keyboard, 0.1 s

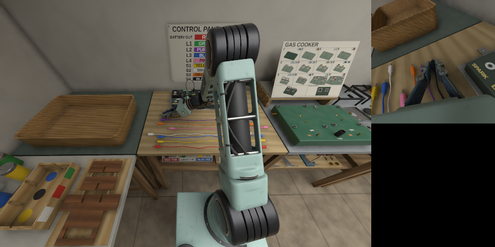R -126 544 540, -81 57 16, 19 0 98, 13. Base. Camera 565, 0 76 65, 100 0 0

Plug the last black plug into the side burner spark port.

> x13
